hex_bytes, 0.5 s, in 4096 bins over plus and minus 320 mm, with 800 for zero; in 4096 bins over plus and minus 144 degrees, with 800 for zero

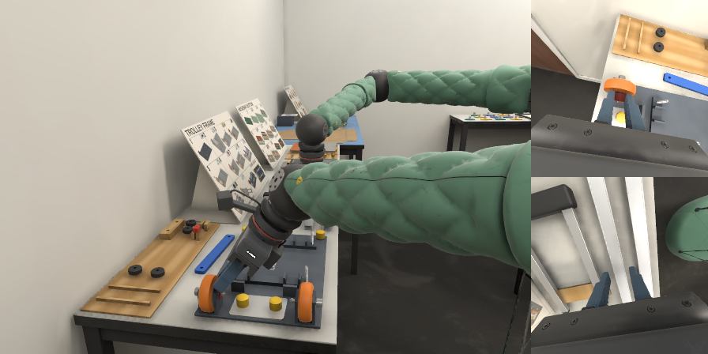R 120 376 986, 0 100 0, 98 0 -19, 34. L -83 349 554, -60 79 12, 19 0 98, 19. Base. Camera 1218, -1 29 96, 100 3 0

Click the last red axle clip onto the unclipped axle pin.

8018037FD800800800B157FD8047FB8047FC802B18800800800
